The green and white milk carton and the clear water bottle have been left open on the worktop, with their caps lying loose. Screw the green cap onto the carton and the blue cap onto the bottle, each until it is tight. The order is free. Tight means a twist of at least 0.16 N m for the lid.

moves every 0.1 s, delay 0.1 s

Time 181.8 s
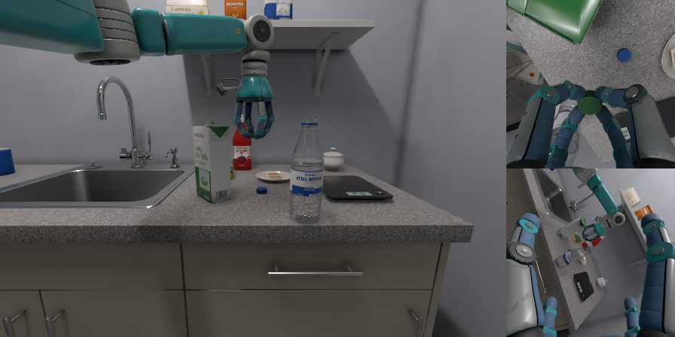C512 R556473257441507580576473559126t500427623i572500623m500572623r428500623e599533182 L499508387500600500453500588020t500516622i516500622m500482622r483500621e441467346

L481466506500448500500
L477471507500448500500
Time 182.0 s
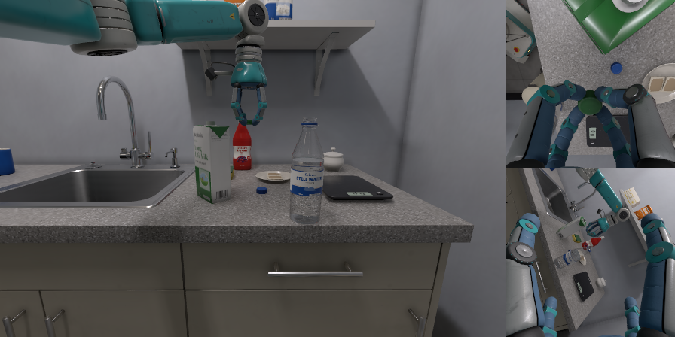C512 R556473257441507580576473559126t500427623i572500623m500572623r428500623e599533182 L496500388500600500423500564020t500516622i516500622m500482622r483500621e440464345

L473477508499448500500
L469483510499449500500
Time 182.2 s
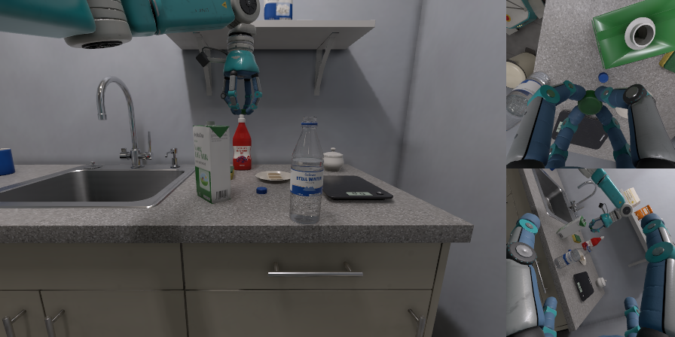C512 R556473257441507580576473559126t500427623i572500623m500572623r428500623e599533182 L491494390500600500404500530020t500516622i516500622m500482622r483500621e438461344

L465490511500454500500
L463496511500462500500
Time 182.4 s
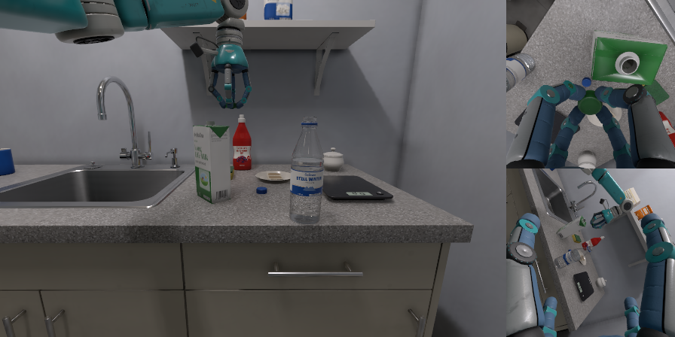C512 R556473257441507580576473559126t500427623i572500623m500572623r428500623e599533182 L484492392500600500400500493020t500516622i516500622m500482622r483500621e435459344

L469501509500476500500t500475483m500536470
L479502506500489500500
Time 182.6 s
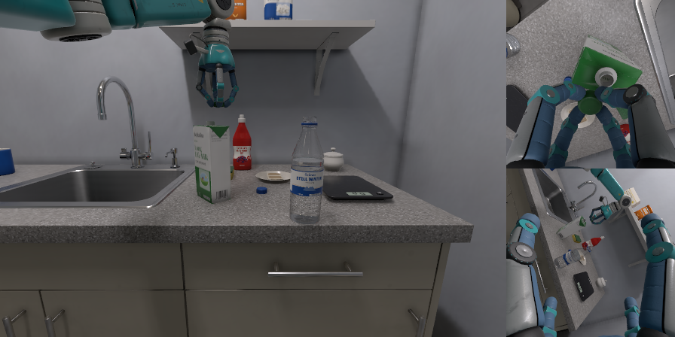C512 R556473257441507580576473559126t500427623i572500623m500572623r428500623e599533182 L476491394500600500405500468020t500516622i516500622m500482622r483500621e431459343

L489501503
hold
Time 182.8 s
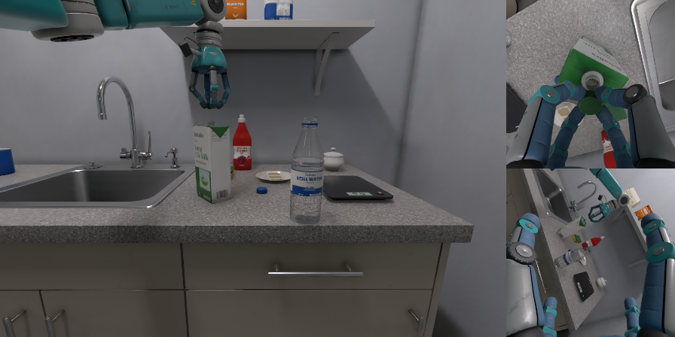C512 R556473257441507580576473559126t500427623i572500623m500572623r428500623e599533182 L472492396500600500407500463020t500516622i516500622m500483622r483500621e428459343

hold
hold
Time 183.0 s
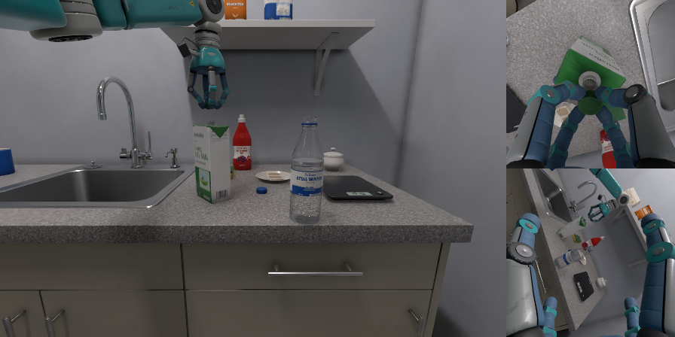C512 R556473257441507580576473559126t500427623i572500623m500572623r428500623e599533182 L472492396500600500407500463020t500516622i516500622m500483622r483500621e427459342

L500507498
L500515497
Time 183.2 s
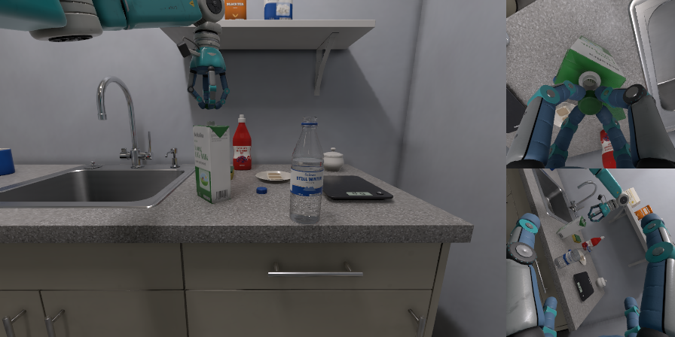C512 R556473257441507580576473559126t500427623i572500623m500572623r428500623e599533182 L472492396500600500407500463020t500516622i516500622m500483622r483500621e427459342

L499516498
L499512498
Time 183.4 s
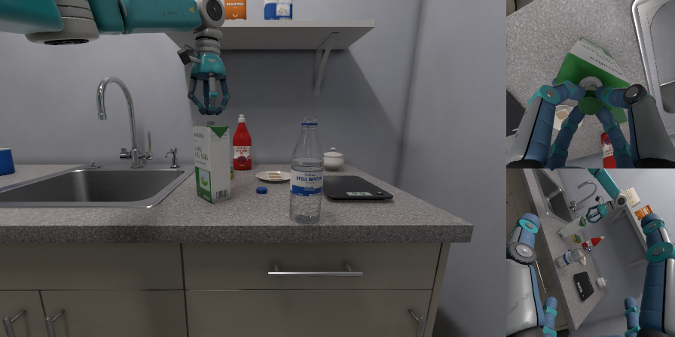C512 R556473257441507580576473559126t500427623i572500623m500572623r428500623e599533182 L472497395500600500407500463020t500516622i516500622m500483622r483500621e426460342

L500509498
L500507499e498499499
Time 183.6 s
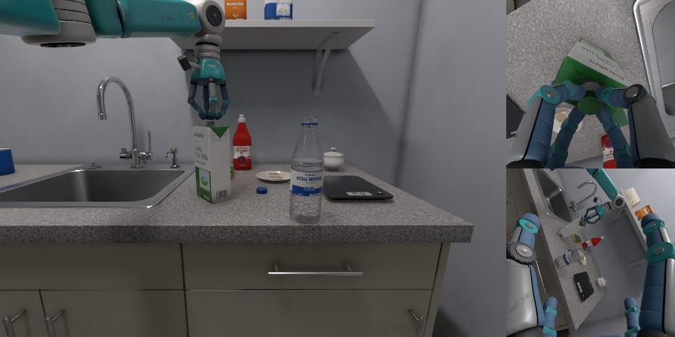C512 R556473257441507580576473559126t500427623i572500623m500572623r428500623e599533182 L472499395500600500407500463020t500516622i516500622m500483622r483500621e425461342

L499506500
L499506500
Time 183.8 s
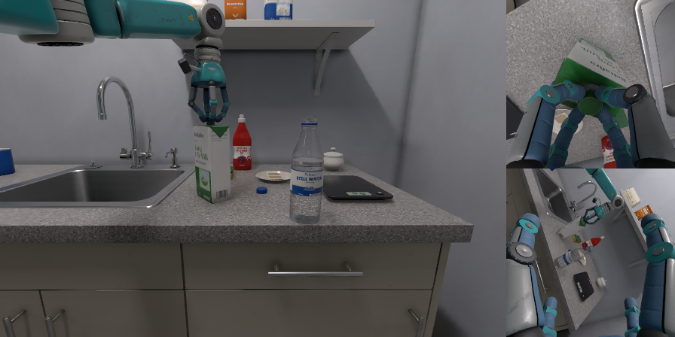C512 R556473257441507580576473559126t500427623i572500623m500572623r428500623e599533182 L472500395500600500407500463020t500516622i517500622m500483622r483500621e424461342

hold
Lr534499474
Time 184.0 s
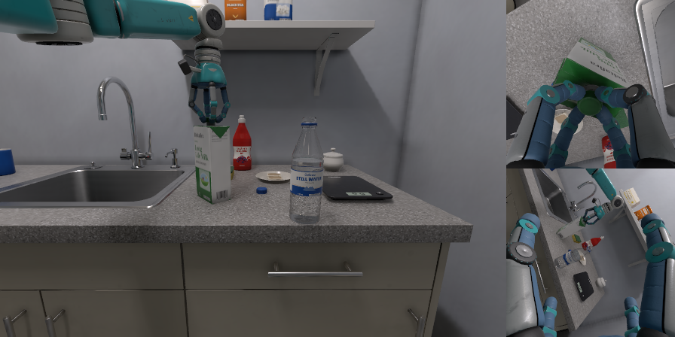C512 R556473257441507580576473559126t500427623i572500623m500572623r428500623e599533183 L472501395500600500407500463020t500516622i517500622m500483621r484500621e424461343

hold
hold
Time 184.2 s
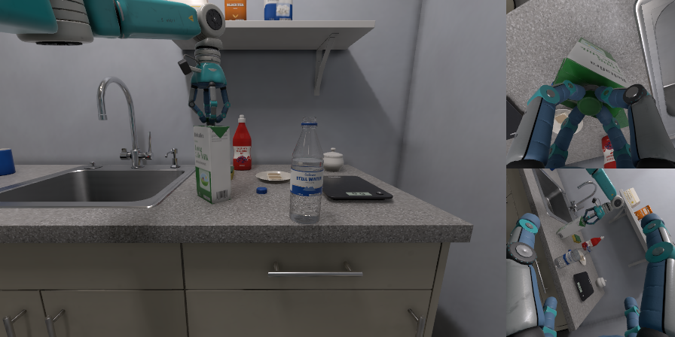C512 R556473257441507580576473559126t500427623i572500623m500572623r428500623e599533182 L472500395500600500407500463020t500516622i517500622m500483621r484500621e424461342

L498505501500506500500
L498505502500513500500
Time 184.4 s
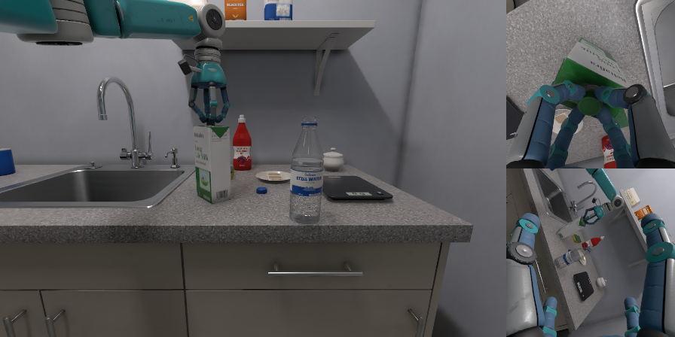C512 R556473257441507580576473559126t500427623i572500623m500572623r428500623e599533182 L472500395500600500407500464020t500516622i517500622m500483621r484500621e424461342

L498505502499516500500
L498505502499517500500
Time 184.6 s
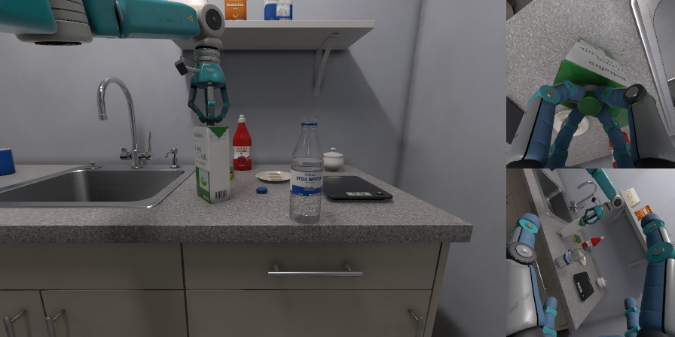C512 R556473257441507580576473559126t500427623i572500623m500572623r428500623e599533182 L472500395500600501403501474020t500516622i517500622m500483621r484500621e424461342

L499505502500516500500
L499505501500514501500i465499471r533499475
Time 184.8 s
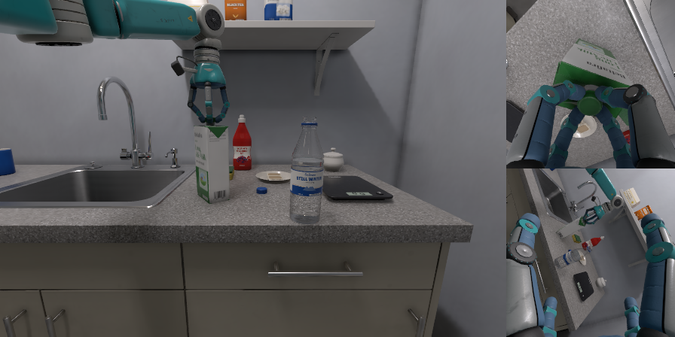C512 R556473257441507580576473559126t500427623i572500623m500572623r428500623e599533182 L472501395501600501401501486020t500516622i517500622m500483621r484500621e424461342

L499503500499509500500
hold
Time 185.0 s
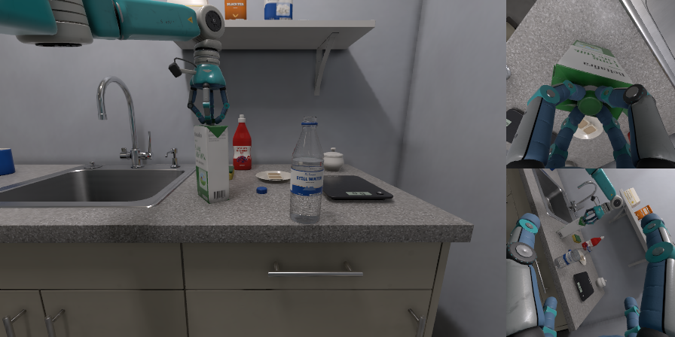C512 R556473257441507580576473559126t500427623i572500623m500572623r428500623e599533182 L472501395500600500400500495020t500516622i516500621m500483621r483500621e424462342

hold
L500502500
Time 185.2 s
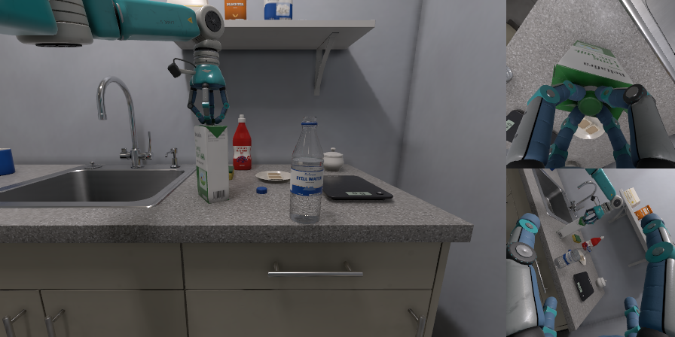C512 R556473257441507580576473559126t500427623i572500623m500572623r428500623e599533182 L471501395500600500400500497020t500516622i516500621m500483621r483500621e424462342

hold
L499503500500501500500
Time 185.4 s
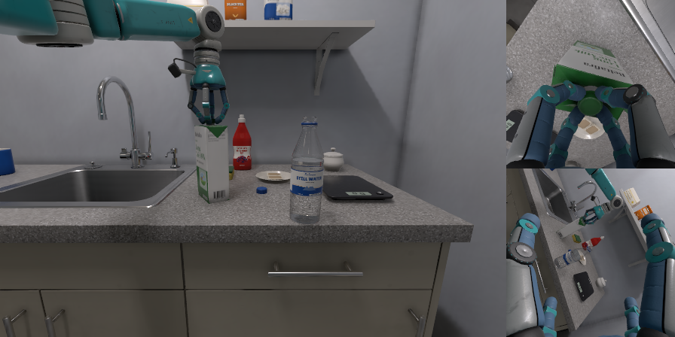C512 R556473257441507580576473559126t500427623i572500623m500572623r428500623e599533182 L472501396500600500400500497020t500516622i516500621m500483621r483500621e424462342

L499511499500508500500
L499518499500517501500
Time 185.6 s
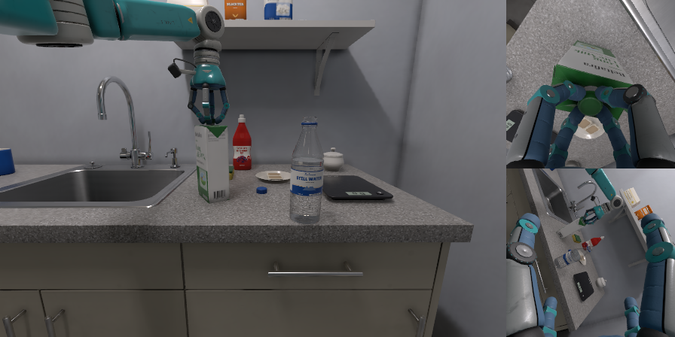C512 R556473257441507580576473559126t500427623i572500623m500572623r428500623e599533182 L472501396501600500400501499020t500516622i516500621m500483621r483500621e424462342

L499517499499530501500t500475482i466500473m500536472r535500472
L499516500499541502500
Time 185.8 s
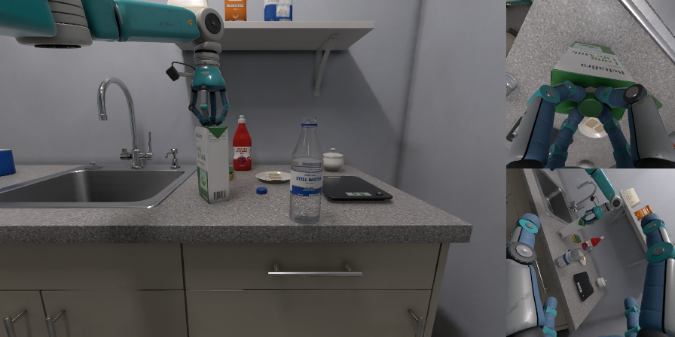C512 R556473257441507580576473559126t500427623i572500623m500572623r428500623e599533183 L472502396501600502401501514020t500516621i515500620m500483621r482500621e424462343

L499516501499545502500
L499516500499547502500
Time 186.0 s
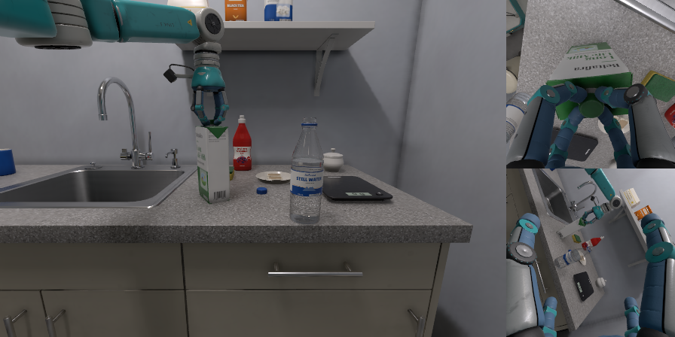C512 R556473257441507580576473559126t500427623i572500623m500572623r428500623e599533183 L472502396501600502411500545019t500516621i515500620m500483621r482500621e424463343

L499516500498547502500
L499516500498547502500
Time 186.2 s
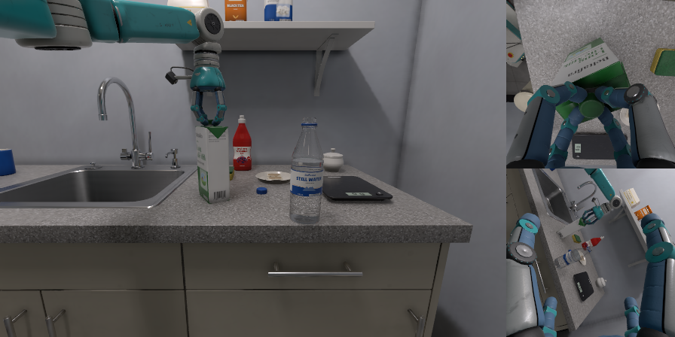C512 R556473257441507580576473559126t500427623i572500623m500572623r428500623e599533183 L472502396501600502431500572019t500516621i515500620m500483621r482500621e423463343

L499516500499547502500
L499516500499547502500
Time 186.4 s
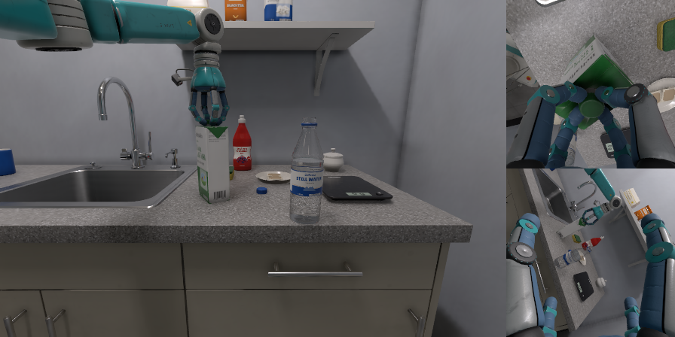C512 R556473257441507580576473559126t500427623i572500623m500572623r428500623e599533183 L472502396502600502459499591020t500516621i515500620m500483621r482500621e423463343

L499516500499548502500
L499517500498547503500
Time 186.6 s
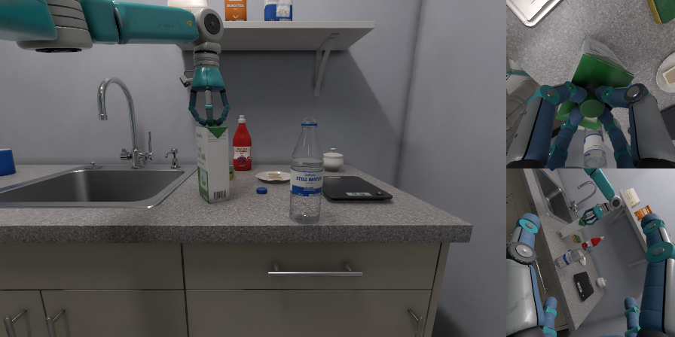C512 R556473257441507580576473559126t500427623i572500623m500572623r428500623e599533183 L472502396502600502493498600020t500516621i515500620m500483620r482500621e423464343

L499516499499547503500
L499516499499547502500
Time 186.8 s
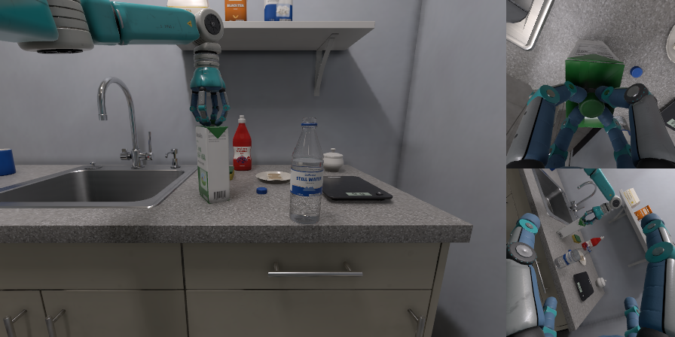C512 R556473257441507580576473559126t500427623i572500623m500572623r428500623e599533183 L472502396501600502527498596020t500516621i515500620m500483620r482500621e423464343

L499517500499547502500
L499516500499548503500
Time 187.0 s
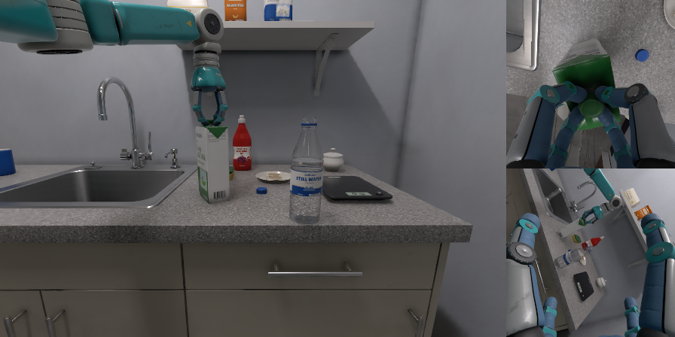C512 R556473257441507580576473559126t500427623i572500623m500572623r428500623e599533183 L472502396502600502558497582020t500516621i515500620m500483620r482500621e423464343

L499516500499548503500
L499517500499547502500
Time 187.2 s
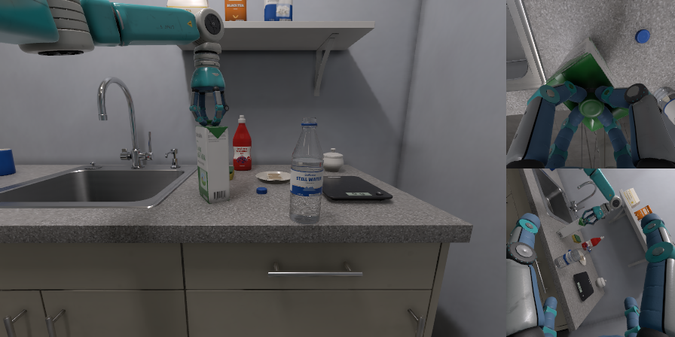C512 R556473257441507580576473559126t500427623i572500623m500572623r428500623e599533183 L472502396502600502582498557020t500516621i515500620m500483620r482500621e423464343

L498516499499547502500
L498516499499547503500
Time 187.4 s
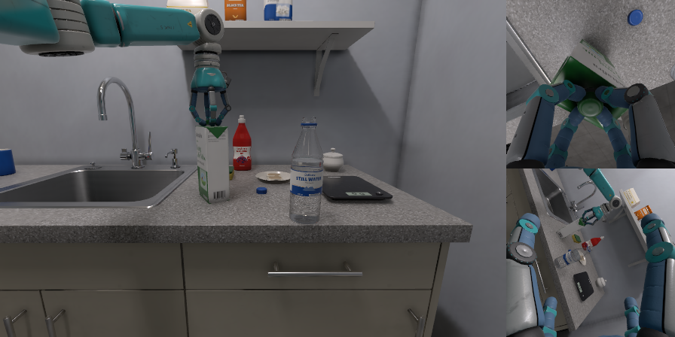C512 R556473257441507580576473559126t500427623i572500623m500572623r428500623e599533183 L472503396502600502597498526020t500516621i517500620m500483620r484500620e423465343

L498517500499547503500
L498517500498547502500m500535474r534500475
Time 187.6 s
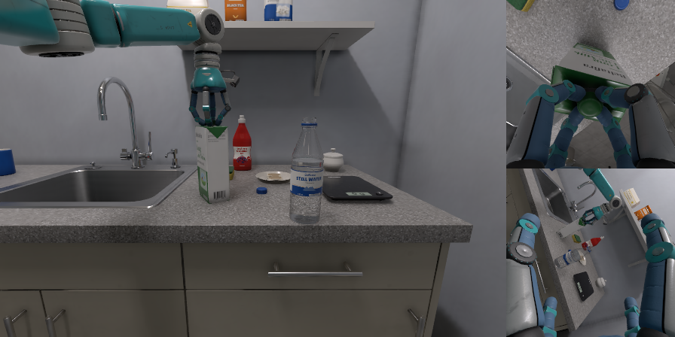C512 R556473257441507580576473559126t500427623i572500623m500572623r428500623e599533183 L472503396501600502600499491020t500516621i517500620m500483620r484500620e423465343

L498517500498547502500
L498517500499546502500
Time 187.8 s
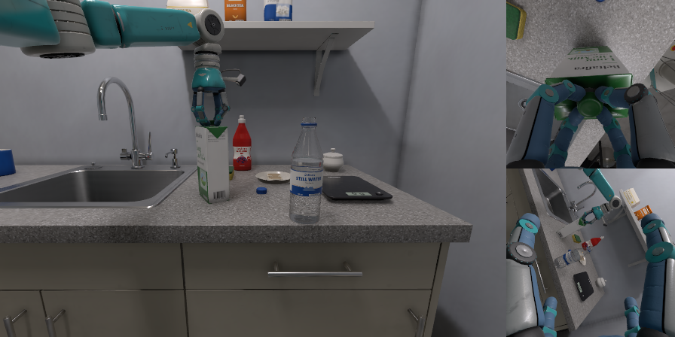C512 R556473257441507580576473559126t500427623i572500623m500572623r428500623e599533183 L472503396502600501591499458020t500516621i517500620m500483621r484500620e423465343

L498517500499539502500
L498517500499532502500
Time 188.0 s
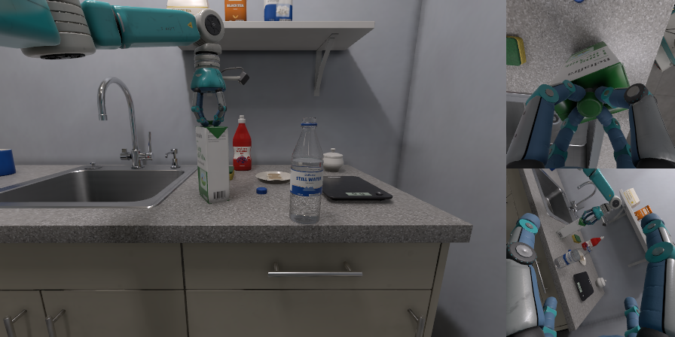C512 R556473257441507580576473559126t500427623i572500623m500572623r428500623e599533183 L472503396502600502573500431020t500516621i517500620m500483621r484500620e423466344

L498517500499529502500
L497517500499528502500
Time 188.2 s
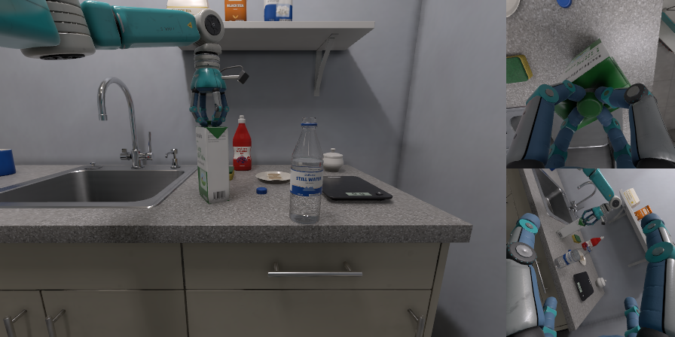C512 R556473257441507580576473559126t500427623i572500623m500572623r428500623e599533183 L472503396502600502556500417020t500515620i517500620m500482621r484500620e423466344

L498517501498527502500
L498517501498528502500
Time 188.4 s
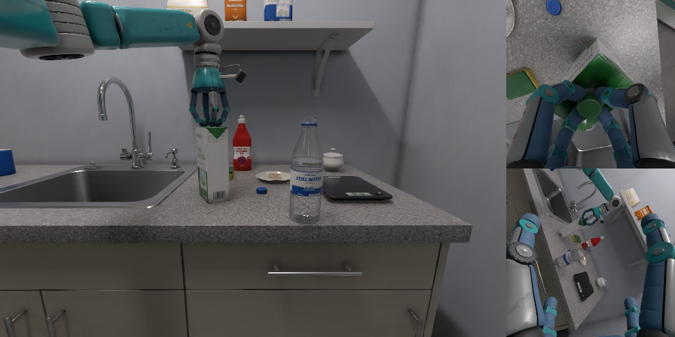C512 R556473257441507580576473559126t500427623i572500623m500572623r428500623e599533183 L472503396502600502538501408020t500515620i517500620m500482621r484500620e423466344

L498517501499528502500
L497517501499526502500
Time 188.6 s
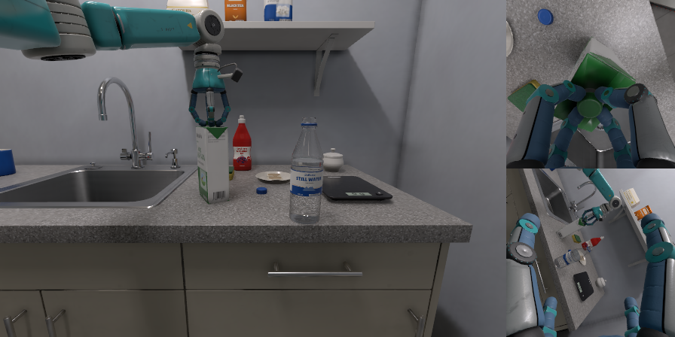C512 R556473257441507580576473559126t500427623i572500623m500572623r428500623e599533183 L472503396502600501519501402020t500515620i516500620m500482621r484500620e423466344

L498517501499520502500
L498517501499514502500
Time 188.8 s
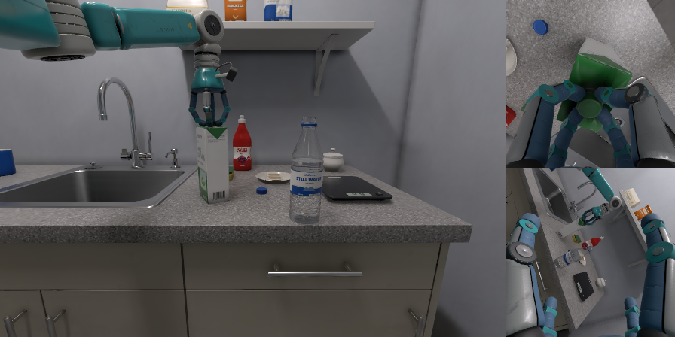C512 R556473257441507580576473559126t500427623i572500623m500572623r428500623e599533183 L472503396502600501502501400020t500515620i517500620m500482621r484500620e423466344

L498517501499511502500
L498517501498510502500
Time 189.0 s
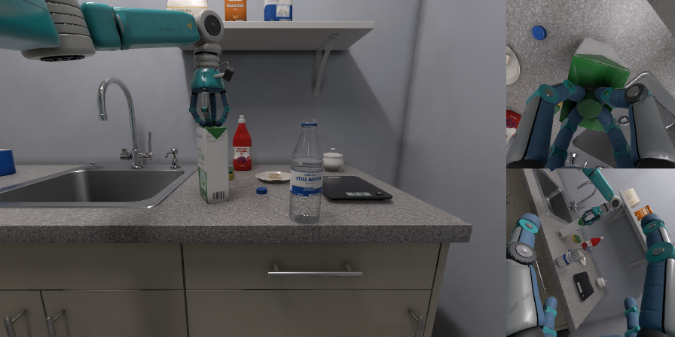C512 R556473257441507580576473559126t500427623i572500623m500572623r428500623e599533183 L472503396502600502493502400020t500515620i517500620m500482621r484500620e423466344

L499501502500497500500
hold
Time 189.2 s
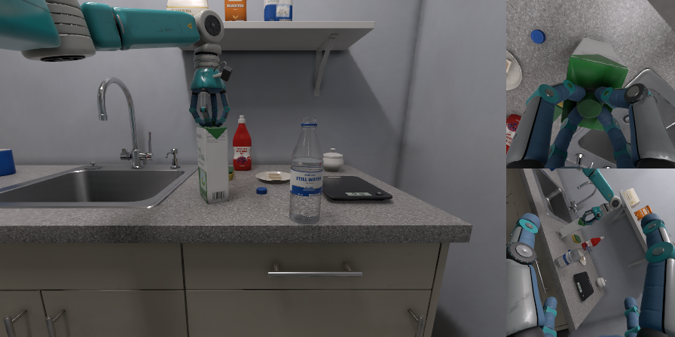C512 R556473257441507580576473559126t500427623i572500623m500572623r428500623e599533183 L472503396502600501489501401020t500515620i517500620m500482621r484500620e423466344

L499503502m500536472r534500474
hold
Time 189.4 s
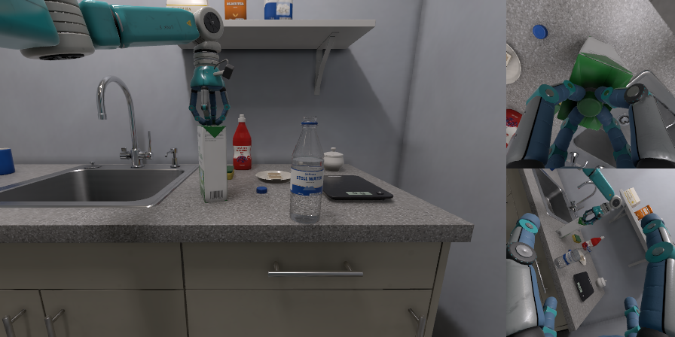C512 R556473257441507580576473559126t500427623i572500623m500572623r428500623e599533182 L472502395502600502495502400020t500516621i517500621m500482621r484500620e423466343

hold
Lt500485492i478500487m500523487r522500488
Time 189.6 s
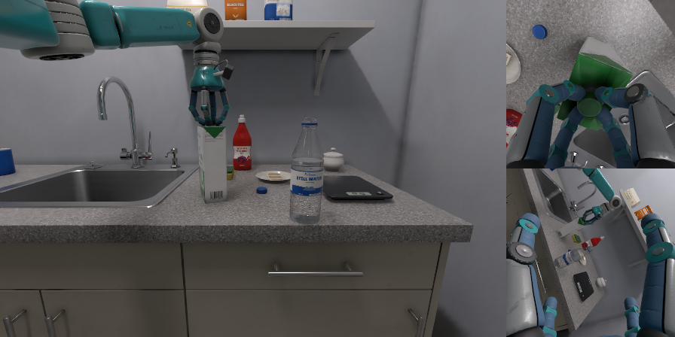C512 R556473257441507580576473559126t500427623i572500623m500572623r428500623e599533182 L472502396502600502494502400020t500516621i517500621m500482621r484500620e423466343

L500502500t500499499i497500499m500503499r503500499
Lt500501500i501500500m500499500r499500500
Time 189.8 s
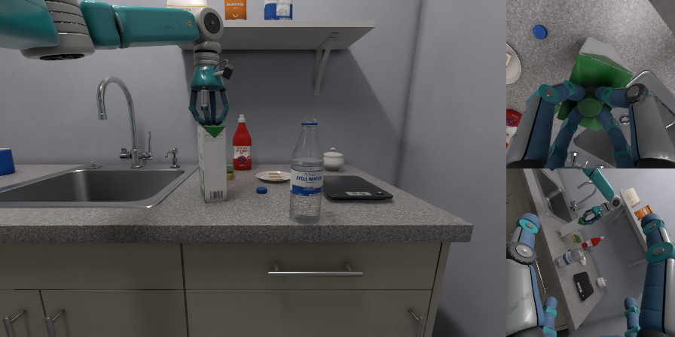C512 R556473257441507580576473559126t500427623i572500623m500572623r428500623e599533182 L472502396502600502494502400021t500516621i517500621m500482622r483500621e423466343

L500502501t500502500i502500500m500498500r498500500
L500501500t500503500i503500500m500497500r497500500
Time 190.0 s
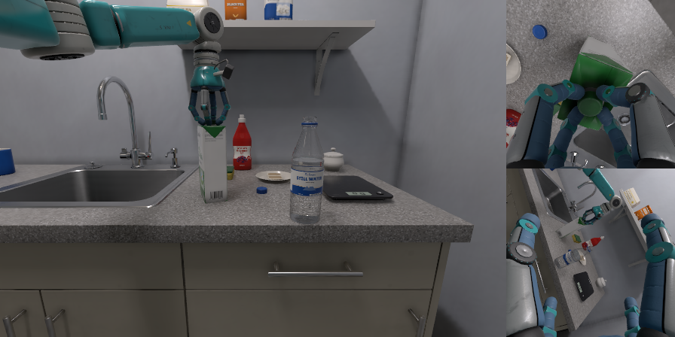C512 R556473257441507580576473559126t500427623i572500623m500572623r428500623e599533182 L472502396502600502494502400024t500518621i518500621m500481622r481500621e423466343

L500500500t500508501i508500501m500492501r493500501
L500498500t500512501i510500501m500490501r489500501
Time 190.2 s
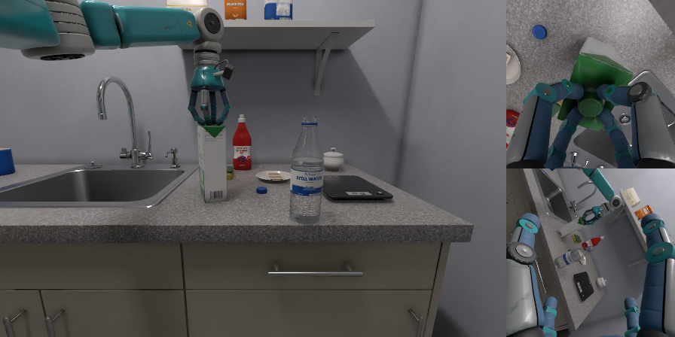C512 R556473257441507580576473559126t500427623i572500623m500572623r428500623e599533182 L472503395502600502494502400027t500519621i520500621m500479622r480500621e423466343

L500495500t500513502m500489501r489500502
L499485500i506500501m500494500r493500501
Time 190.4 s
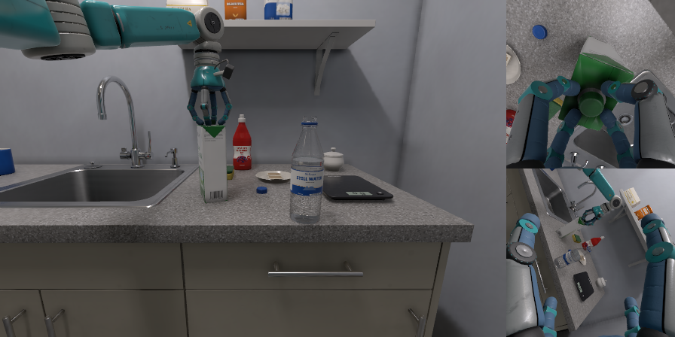C512 R556473257441507580576473559126t500427623i572500623m500572623r428500623e599533182 L472502396502600501494502400040t500527622i526500622m500473623r474500622e423466343

L502475499500499500500t500502501m500498500r497500501
L515468499502492500500
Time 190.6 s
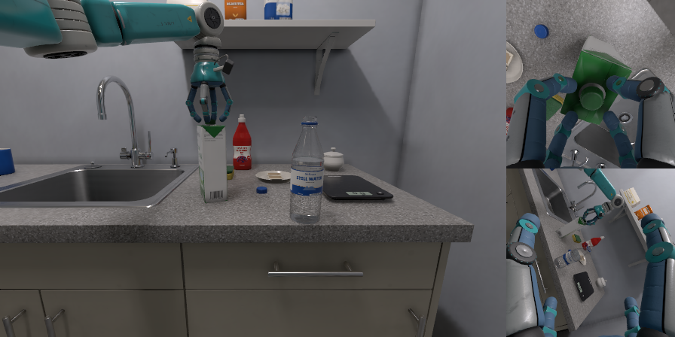C512 R556473257441507580576473559126t500427623i572500623m500572623r428500623e599533182 L472499396502600501494502400050t500532623i529500622m500469623r470500623e424465343

L529468500505482500500t500498500
L538481501508467499500
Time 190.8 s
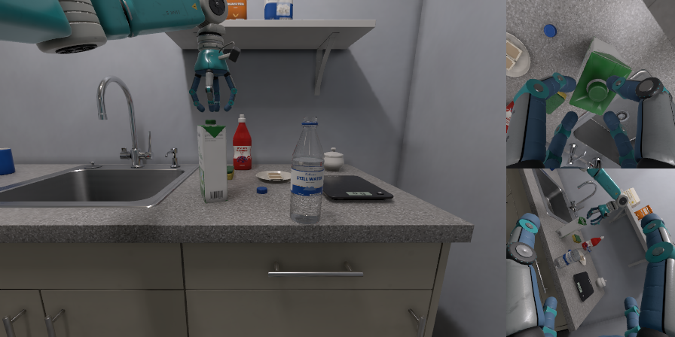C512 R556473257441507580576473559126t500427623i572500623m500572623r428500623e599533182 L477492396502600504503504400049t500531623i530500623m500469623r469500623e428463343

L541497501510453497500
L539509500512447494500
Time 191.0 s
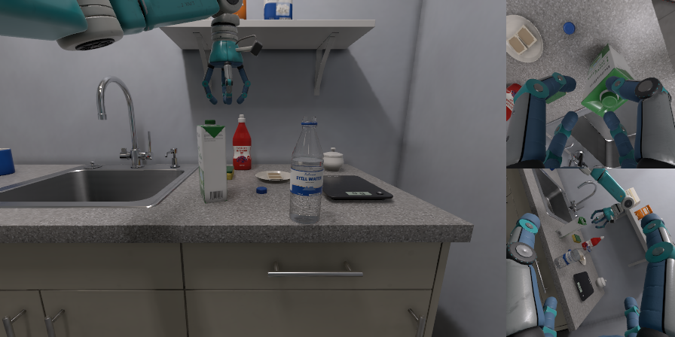C512 R556473257441507580576473559126t500427623i572500623m500572623r428500623e599533182 L485489396500599511531510405048t500531623i530500623m500470623r469500623e434461344

L535516500512446492500
L529524499512446489500
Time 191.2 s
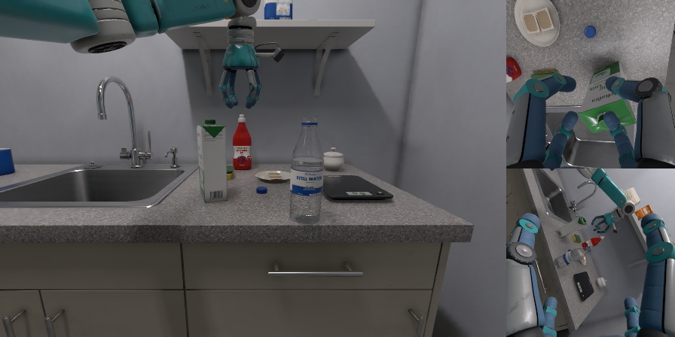C512 R556473257441507580576473559126t500427623i572500623m500572623r428500623e599533182 L494492396499598520566516426048t500531623i530500623m500470623r469500623e438462345

L524530499513447487500
L518535499513447485500
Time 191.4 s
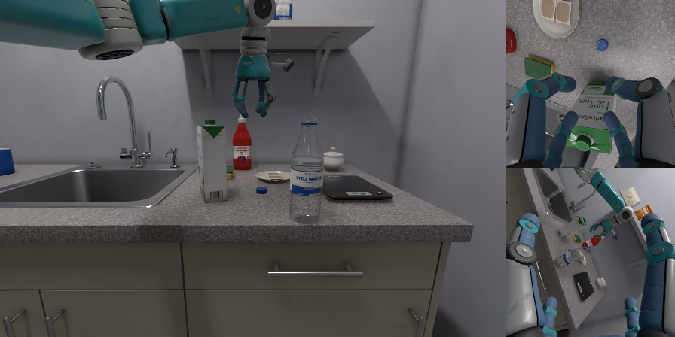C512 R556473257441507580576473559126t500427623i572500623m500572623r428500623e599533182 L500498397497596528590515459048t500531623i530500623m500470623r469500623e441465345

L514537499513448482500
L510538499512449480500
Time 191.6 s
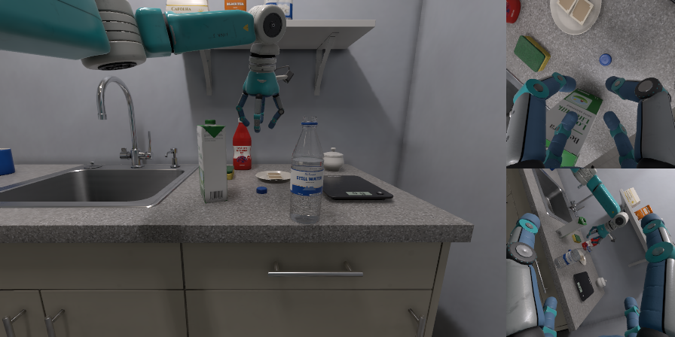C512 R556473257441507580576473559126t500427623i572500623m500572623r428500623e599533182 L503506397495593536600506498048t500531623i530500623m500470623r469500623e442469346

L507539499510450478500
L504540499507453478500
